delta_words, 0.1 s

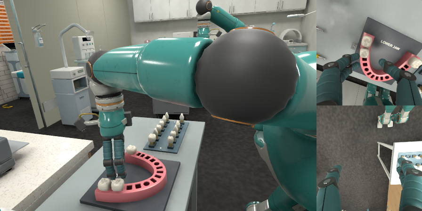R 211 138 1011, 0 100 0, -30 0 -95, 126, tips 0 -75 146, 12 74 147, -12 74 147. L -111 297 416, 2 100 -5, -5 5 100, 44, tips 0 31 146, 12 -30 147, -12 -29 147. Base. Camera 391, -2 34 94, 100 6 0

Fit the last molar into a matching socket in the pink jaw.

R right 0i500500500m500500500 L right 8 up 4 away 29 ccw 9 open 1t500500500i500500500m500499500
